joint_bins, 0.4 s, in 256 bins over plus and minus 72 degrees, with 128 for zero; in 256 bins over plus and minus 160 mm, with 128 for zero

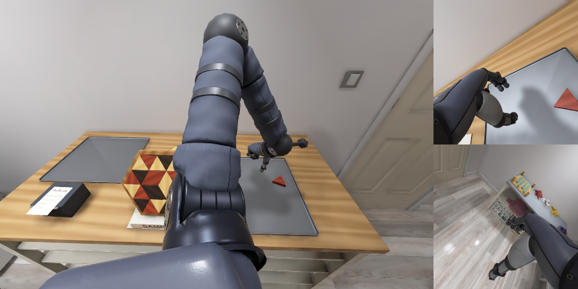R joints 97 38 -56 89 -114 103 -139, 598 -216 414, 0 0 -100, 100 0 0, 96, tips 15 -12 123, 21 106 124, 4 106 125, -13 107 122, -28 104 102. L joints -19 131 -25 125 64 -59 145, 334 551 115, -1 6 -100, 1 -100 -6, 56, tips 14 -11 124, 23 -82 125, 6 -82 125, -10 -41 66, -21 -39 59. Torso joints 712. Base. Head 80 37. Camera 66 85 597, 14 78 -60, 98 -18 0

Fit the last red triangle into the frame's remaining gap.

128 128 128 128 128 128 128 255 128 128 128 128 128 128 128 128 128 128 128 128 128 128 128 105 122 150 113 108 147 104 148 128 128 128 128 128 128 128 128 128 128 128 128 128 128 128 128 128 128 128 128 128
